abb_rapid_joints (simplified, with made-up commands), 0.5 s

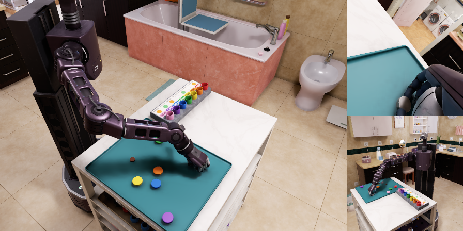R joints 71 56 -86 67 -117 43 -144, 609 -388 4, 0 0 -100, 98 -21 0, 9, tips 14 23 91, 15 53 91, 5 37 61, -8 34 55, -18 33 49. Torso joints 619. Base. Camera 559 -996 823, -6 74 -67, 100 9 1
MoveAbsJ [71.4,55.8,-85.6,67.4,-116.8,43.2,-144.5], v10, fine, tool0;
g_MoveTo 9.3;
Set_thumb [14.0,22.7,90.5];
Set_index [14.8,52.8,91.3];
Set_middle [5.5,36.5,61.5];
Set_ring [-8.1,33.7,54.8];
Set_little [-18.2,33.4,49.1];
Set_torso [619.0];
Set_base [0.0,0.0,0.0];

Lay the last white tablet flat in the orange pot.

MoveAbsJ [76.6,57.5,-84.5,73.1,-116.2,50.6,-144.5], v100, fine, tool0;
g_MoveTo 0.0;
Set_thumb [15.0,26.7,89.5];
Set_index [15.8,47.8,90.3];
Set_middle [5.5,36.6,55.6];
Set_ring [-8.0,33.6,50.3];
Set_little [-17.6,33.6,45.0];
Set_base [-0.1,0.1,0.0];
